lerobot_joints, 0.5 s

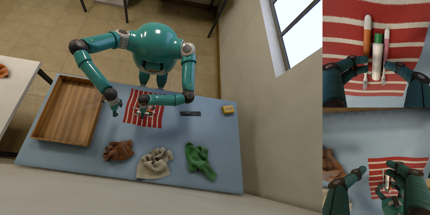R joints 136 63 -111 95 -64 73 50, 529 -181 152, -1 0 -100, -100 -1 1, 45, tips 0 -32 145, 12 30 146, -12 30 146. L joints 95 31 -65 93 -104 95 79, 471 -14 20, 1 0 -100, 100 -2 1, 31, tips 0 25 129, 12 -24 131, -12 -23 131. Torso joints 411. Base. Camera 864 63 1117, -38 5 -92, -12 99 10
{"right_j1.pos": 135.8, "right_j2.pos": 63.2, "right_j3.pos": -110.8, "right_j4.pos": 95.5, "right_j5.pos": -63.7, "right_j6.pos": 73.2, "right_j7.pos": 50.1, "right_grip.pos": 36, "right_thumb_x.pos": 0.0, "right_thumb_y.pos": -31.7, "right_thumb_z.pos": 145.3, "right_index_x.pos": 11.5, "right_index_y.pos": 30.2, "right_index_z.pos": 146.4, "right_middle_x.pos": -11.5, "right_middle_y.pos": 30.2, "right_middle_z.pos": 146.4, "left_j1.pos": 94.9, "left_j2.pos": 31.2, "left_j3.pos": -65.3, "left_j4.pos": 93.3, "left_j5.pos": -104.0, "left_j6.pos": 94.7, "left_j7.pos": 79.0, "left_grip.pos": 25, "left_thumb_x.pos": 0.0, "left_thumb_y.pos": 24.8, "left_thumb_z.pos": 129.5, "left_index_x.pos": 11.5, "left_index_y.pos": -23.7, "left_index_z.pos": 130.8, "left_middle_x.pos": -11.5, "left_middle_y.pos": -23.4, "left_middle_z.pos": 130.8, "t1.pos": 410.9, "forward.pos": 0.0, "left.pos": 0.0, "turn_left.pos": 0.0}

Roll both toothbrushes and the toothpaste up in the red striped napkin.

{"right_j1.pos": 135.9, "right_j2.pos": 63.2, "right_j3.pos": -110.8, "right_j4.pos": 95.4, "right_j5.pos": -63.7, "right_j6.pos": 73.2, "right_j7.pos": 50.1, "right_grip.pos": 35, "right_thumb_x.pos": 0.0, "right_thumb_y.pos": -31.7, "right_thumb_z.pos": 145.4, "right_index_x.pos": 11.5, "right_index_y.pos": 30.6, "right_index_z.pos": 146.4, "right_middle_x.pos": -11.5, "right_middle_y.pos": 30.6, "right_middle_z.pos": 146.4, "left_j1.pos": 98.0, "left_j2.pos": 35.0, "left_j3.pos": -61.9, "left_j4.pos": 93.4, "left_j5.pos": -99.6, "left_j6.pos": 98.1, "left_j7.pos": 76.2, "left_grip.pos": 25, "left_thumb_x.pos": 0.0, "left_thumb_y.pos": 25.2, "left_thumb_z.pos": 129.6, "left_index_x.pos": 11.5, "left_index_y.pos": -23.8, "left_index_z.pos": 130.8, "left_middle_x.pos": -11.5, "left_middle_y.pos": -23.5, "left_middle_z.pos": 130.7, "t1.pos": 410.9, "forward.pos": 0.0, "left.pos": 0.0, "turn_left.pos": 0.0}
